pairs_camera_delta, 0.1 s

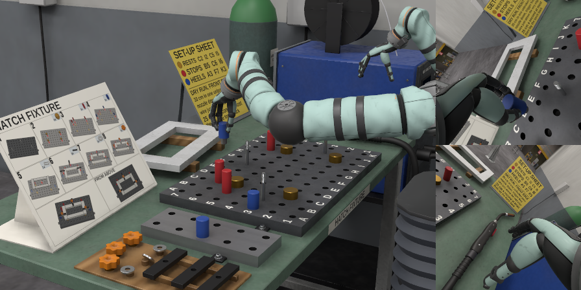R 486 -211 2014, 0 95 32, -82 -18 54, 81, tips 13 -10 103, 18 89 104, 3 90 105. L 16 -47 1721, 0 95 31, 61 24 -75, 21, tips 13 -23 104, 18 -57 105, 3 -55 105. Base. Camera 623, 0 -95 -32

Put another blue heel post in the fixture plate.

R: position x=+0 y=+0 z=+0 thumb thumb_x=+0 thumb_y=+0 thumb_z=+0 | L: position x=+9 y=-1 z=+37 rotation rx=+0.4 ry=+5.7 rz=+1.9 grip=-15 thumb thumb_x=+2 thumb_y=-16 thumb_z=-5 index index_x=-2 index_y=+13 index_z=-4 middle middle_x=+0 middle_y=+5 middle_z=-2 | base forward=+0 left=+0 turn_left=+0.0
